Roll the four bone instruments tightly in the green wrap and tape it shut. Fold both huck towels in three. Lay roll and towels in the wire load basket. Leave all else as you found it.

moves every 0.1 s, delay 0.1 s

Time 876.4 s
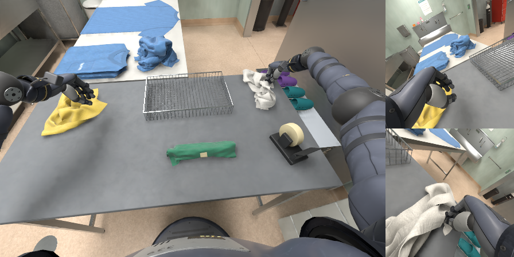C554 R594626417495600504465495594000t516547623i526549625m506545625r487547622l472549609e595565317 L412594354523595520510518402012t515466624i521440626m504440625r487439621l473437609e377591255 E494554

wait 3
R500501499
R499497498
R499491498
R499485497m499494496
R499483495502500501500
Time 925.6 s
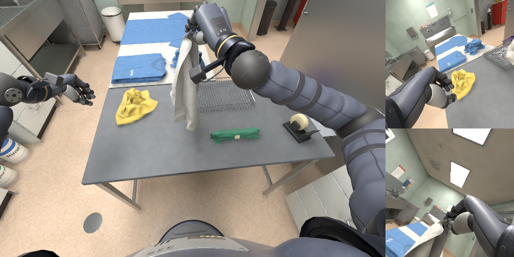C554 R499547370458550576477413545000t514538625i521550626m502549626r487547622l473549609e599574311 L414595354527594520511517402015t515468624i521438626m504438625r487437621l473435609e378593254 E494554

L520514500500500487500r500490500
L522515500499500485500
L522515501499499485500
L522515501500499485500
L523516500500500485500
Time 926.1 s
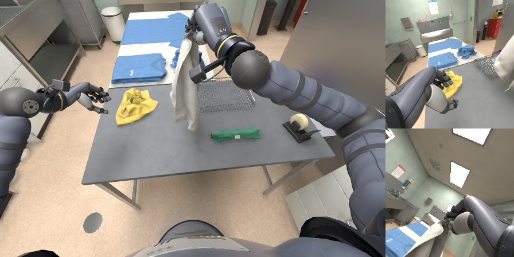C554 R499547370458550576477413545000t514538625i521550626m502549626r487547622l473549609e599574311 L426603354550585519516513402040t515481624i521426626m504425625r487425622l473424609e385602252 E494554

L523516500500500485500
L524516500500500485500
L526517501500499485500
L528518502500499485500
L530518502500499485500
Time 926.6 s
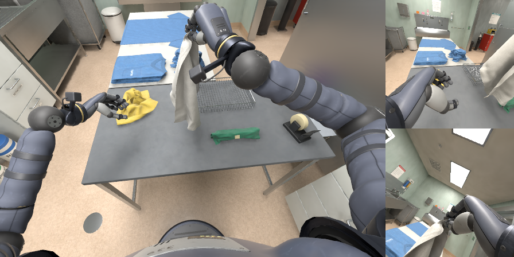C554 R499547370458550576477413545000t514538625i521550626m502549626r487547622l473549609e600574311 L440611355571567520519508402040t515481624i521426626m504425625r487425622l473424609e395613248 E494554

L532519502500498485500
L532520502500498486500
L532519502501498486500
L532519502501498485500
L532518503500498486500
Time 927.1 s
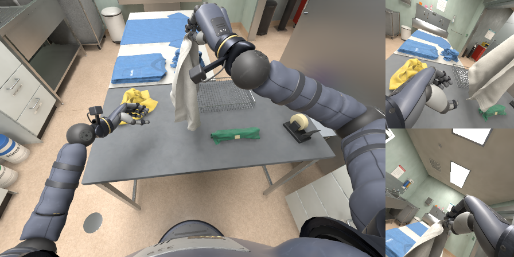C554 R499547370458550576477413545000t514538625i521550626m502549626r487547622l473549609e599574311 L458620356586545522524503403040t515481624i521426626m504425625r487425622l473424609e410622245 E494554

L532517504500499491500
L530513505500499496500
L524510505
L517506504500500500500
L508503502
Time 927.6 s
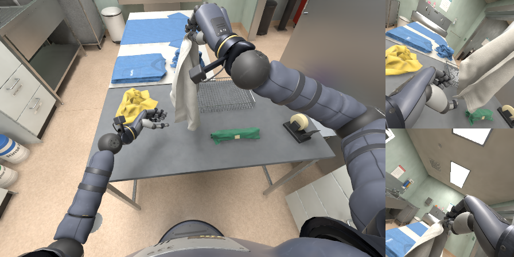C554 R499547370458550576478413545000t514538625i521550626m502549626r487547622l473549609e599574311 L473628359591535524526500403040t515481624i521426626m504425625r487425622l473424609e421626246 E494554

L502501501
hold
hold
hold
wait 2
L503500501
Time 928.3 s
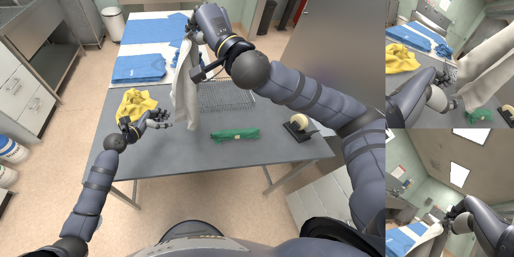C554 R499547370458550576478413545000t514538625i521550626m502549626r487547622l473549609e599574311 L474628359591535524525500403040t515481624i521426626m504425625r487425622l473424609e421626246 E494554

L507502502
L510503502
L512504503
L514504504
L514504504
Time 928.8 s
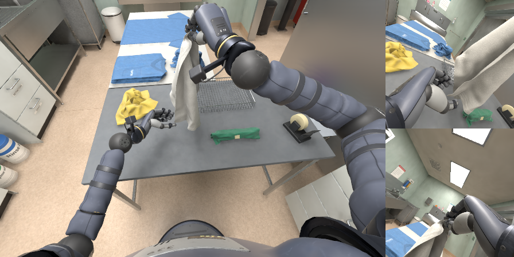C554 R499547370458550576478413545000t514538625i521550626m502549626r487547622l473549609e599574311 L480630361591535524525500403040t515481624i521426626m504425625r487425622l473424609e425627248 E494554

L512504503501500499500e501500505
L511503503e497499505
L508503502500500500500e500500504
L506501501e503500502
L503501500
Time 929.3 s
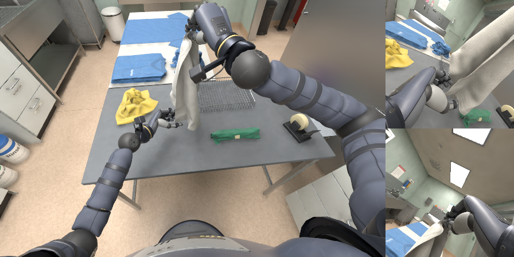C554 R499547370458550576477413545000t514538625i521550626m502549626r487547622l473549609e600574311 L485631362591534524525500403040t515481624i521426626m504425625r487425622l473424609e426626250 E494554

hold
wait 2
Lt500493500i500506500m500505500r500505500l500504500
L499501501
Li500506500m500505500r500505500l500504500
L500500500t500495500i500507500m500505500r500505500l500504500
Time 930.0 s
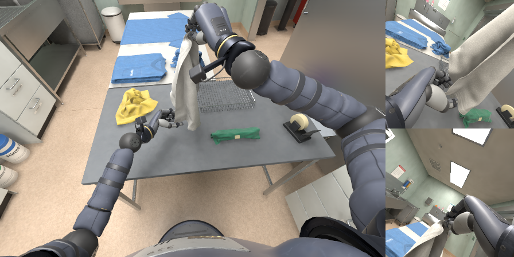C554 R499547370458550576478413545000t514538625i521550626m502549626r487547622l473549609e599574311 L485632362591534524525500403030t515475625i521431626m504430625r487430622l472427609e426626251 E494554

Lt500496500i500506500m500505500r500505500l500504500
Lt500496500i500507500m500505500r500505500l500505500
Lt500496500i500507500m500505500r500505500l500505500
Lt500496500i500507500m500505500r500505500l500506500
Lt500495500i500507499m500505500r500505500l500506500
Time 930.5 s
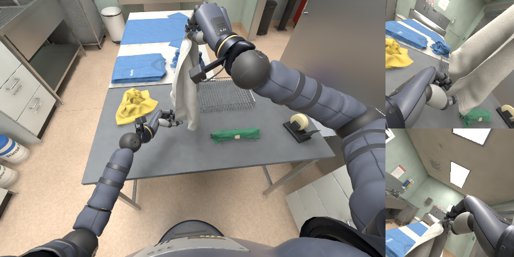C554 R499547370458550576478413545000t514538625i521550626m502549626r487547622l473549609e599574311 L485632362591534524525500403015t515469625i521441626m504437625r487437622l472434609e426626250 E494554

Lt500495500i500507499m500505500r500505500l500506500
Lt500495500m500505500r500505500l500506500
Lt500495500i500503500m500505500r500505500l500506500
Lt500495500i500504500m500505500r500505500l500506500
Lt499494500i500505499m500505500r500505500l500506500
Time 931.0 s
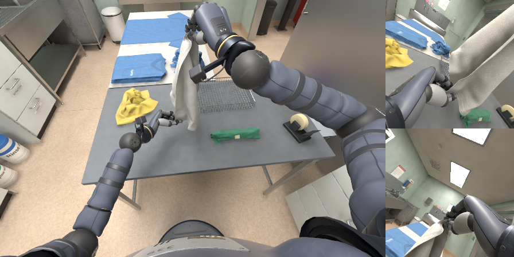C554 R499547370458550576477413545000t514538625i521550626m502549626r487547622l473549609e599574311 L485632362591534524525500403002t516463625i521448626m504445625r487445622l472443610e426626250 E494554

Lt499493500m500505500r500505500l501506500
Lt500491499m500506500r500505500l501505500
Lt500496498m500506499r500505500
Lt502484495i499508497m500504498
Lt503473489i498514494m500506496
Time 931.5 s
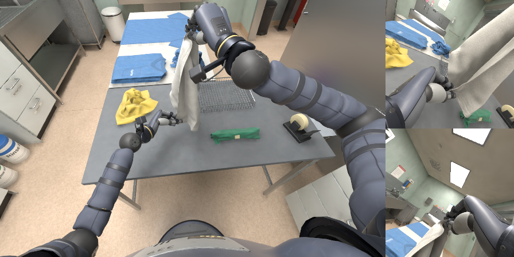C554 R499547370458550576477413545000t514538625i521550626m502549626r487547622l473549609e599574311 L485632362591534524525500403000t514463626i522449626m504450626r487452622l473451610e426626250 E494554

Lt504464484i498518492m501507495
Lm501508495
hold
hold
Lt505467485
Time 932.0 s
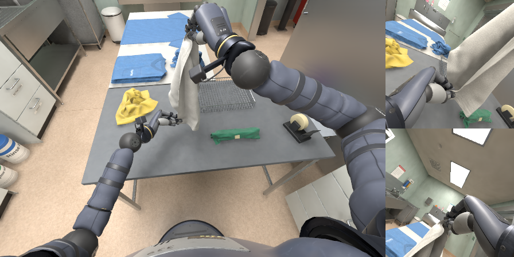C554 R499547370458550576477413545000t514538625i521550626m502549626r487547622l473549609e599574311 L485631362591534524525500403000t513460625i520448626m505450625r487453622l473451610e426626251 E494554

hold
hold
hold
hold
hold
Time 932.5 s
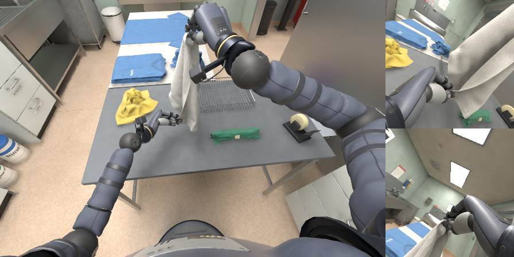C554 R499547370458550576477413545000t514538625i521550626m502549626r487547622l473549609e599574311 L485632362591534524525500403000t513459625i520448626m505450625r487453622l473451610e426626250 E494554

hold
hold
hold
hold
hold
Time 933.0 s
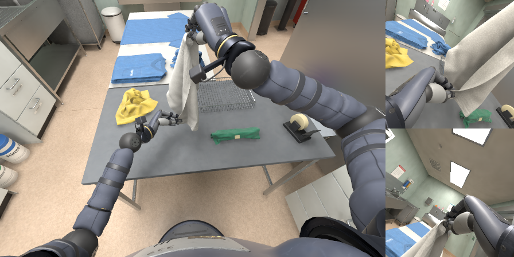C554 R499547370458550576477413545000t514538625i521550626m502549626r487547622l473549609e599574311 L485632362591534524525500403000t513459625i520448626m505450625r487453622l473451610e426626250 E494554

hold
hold
hold
hold
hold
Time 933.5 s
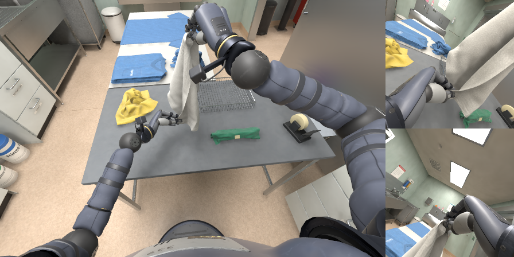C554 R499547370458550576477413545000t514538625i521550626m502549626r487547622l473549609e599574311 L485632362591534524525500403000t513459625i520448626m505450625r487453622l473451610e426626250 E494554

hold
hold
hold
hold
hold
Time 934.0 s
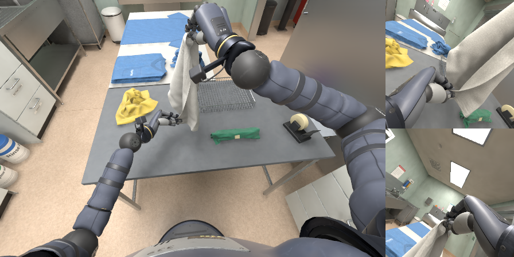C554 R499547370458550576477413545000t514538625i521550626m502549626r487547622l473549609e599574311 L485632362591534524525500403000t513459625i520448626m505450625r487453622l473451610e426626250 E494554

hold
hold
hold
hold
hold
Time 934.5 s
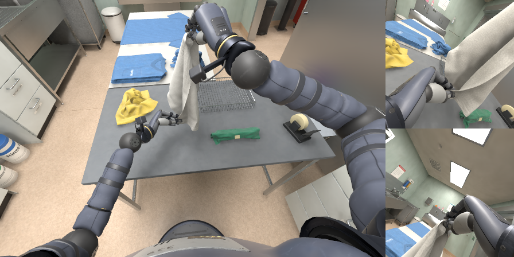C554 R499547370458550576477413545000t514538625i521550626m502549626r487547622l473549609e599574311 L485632362591534524525500403000t513459625i520448626m505450625r487453622l473451610e426626250 E494554

hold
R503499500499501500500t505535482 L497497500501500503500t505467484i499520491
R507499500t505534483i497479490 L493494500502500506500t505466483
R511499500498502500500 L490491501503499508500
R513500500497502499500t505533484m503491495 L489489501504500509500
R514500501497502499500m503490495 L488488500505500511500
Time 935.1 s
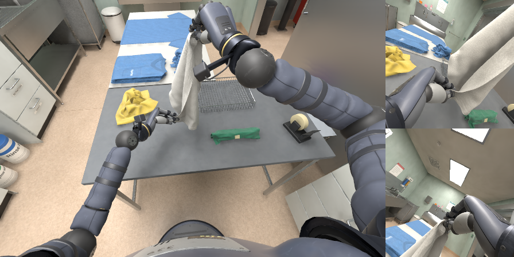C554 R503547370460553575478415548000t514538625i522550626m502549626r487547622l473549609e602572309 L481628363587543526525507403000t513458625i522450626m505449625r487453622l473451610e424626251 E494554

R514501501497503499500 L486487500505500511500
R514501501497502500500i496480491 L485486500505500511500
R514502501497502500500e510491494 L483485500506500511500
R513503500497502499500e511492494 L482483499506499511500
R513504500497502499500 L481482498505499510500
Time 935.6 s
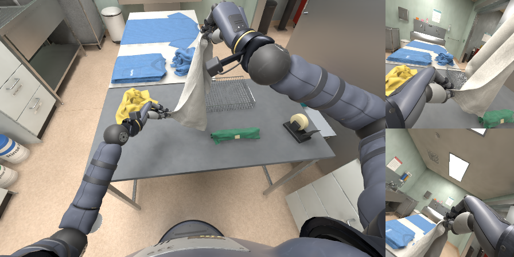C554 R511548371464557574479418553000t515538625i522550625m502548626r487547622l473549609e608569306 L472621363576557531523522405000t513457625i522450626m505449625r487453622l473451610e419624251 E494554

R513505501496502499500 L480481498505499510500
R512506501496502500500m503491495 L480480498505499511500
R511506500497502500500 L481480498505499511500
R510508500497502499500 L482479497505499510500
R510510501497502499500 L483478498505498510500
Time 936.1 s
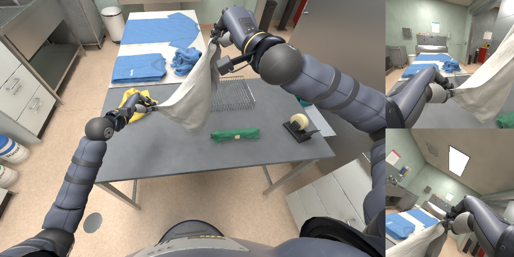C554 R517552371467562571481422559000t515538625i522550625m504549626r487547622l473549609e612568303 L461611362563568539519535408000t513457625i522450626m505449625r487453622l473451610e411621252 E494554

R509511501496501500500m501490494 L484478498505497510500
R508511500496501500500 L485477498506497510500
R508511500497502500500 L485477498506497511500
R506512500497502500500 L485477498505497511500
R505512500497501499500 L486476499505497510500
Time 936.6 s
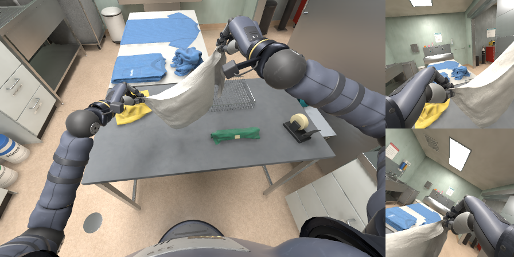C554 R521558371469566568482426565000t515538625i522550625m504549626r487547622l473549609e615569299 L452599361546574549516547413000t513457625i522450626m505449625r487453622l473451610e406618254 E494554

R504513500497501499500 L487476499505497510500
R503513499497501500500 L489476499505496510500
R502514499497502500500 L491476499505495509500
R502514499497502500500 L492476499505495509500
R501514500497501500500e501501498 L493476499505495510500
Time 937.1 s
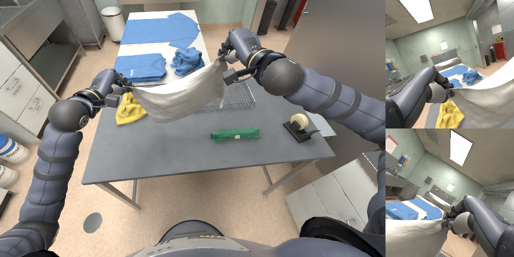C554 R523566371471570565484430569000t515538625i522550626m504549626r487547622l473549609e615571298 L445586361528576559513558419000t513457625i523450626m505449625r487453622l473451610e403615259 E494554

R500514500497501500500 L493476499505495510500
R500512499498501500500 L494478499504495509500
R500511499498501500500 L495480499504496508500
R501509500498501500500 L496484500503497506500
R501507500 L497489500502498504500
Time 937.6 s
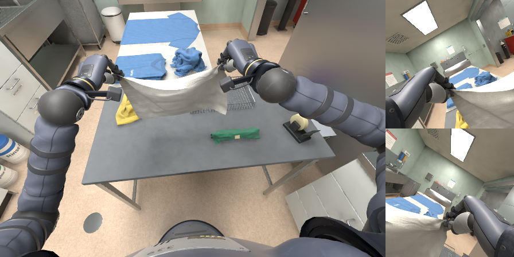C554 R523572371472573562485433572000t515538625i522550626m504549626r487547622l473549609e615573297 L442575361511574566509565425000t513457625i523450626m505449625r487453622l473451610e402612265 E494554

L498494500501499502500
hold
L500500499
hold
hold
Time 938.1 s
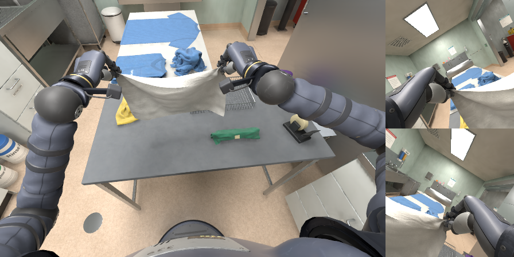C554 R524573371473573562485433573000t515538625i522550626m504549626r487547622l473549609e616573297 L441573361510574567509566426000t513457625i523450626m505449625r487453622l473451610e402611266 E494554

hold
hold
hold
hold
hold
